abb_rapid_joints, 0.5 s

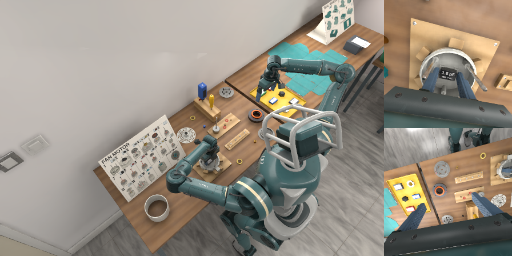R joints -18 132 38 107 -48 89 -142, 379 -277 1114, 0 0 -100, 0 100 0, 110. L joints 89 34 -105 110 -97 75 -102, 401 104 815, 1 -1 -100, 0 -100 1, 43. Torso joints 335. Base. Camera -100 600 2147, 46 -35 -82, -66 -75 -4
T_ROB_R: MoveAbsJ [-18.2,132.2,38.0,107.3,-48.3,89.4,-142.0], vmax, fine, tool0;
T_ROB_R: g_MoveTo 110.0;
T_ROB_L: MoveAbsJ [89.1,33.6,-105.3,110.4,-96.7,75.0,-102.2], vmax, fine, tool0;
T_ROB_L: g_MoveTo 42.7;
Set_torso [335.0];
Set_base [0.0,0.0,0.0];

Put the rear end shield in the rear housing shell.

T_ROB_L: MoveAbsJ [97.0,36.5,-98.9,113.8,-87.1,82.9,-103.0], vmax, fine, tool0;
Set_base [0.0,-0.1,0.0];
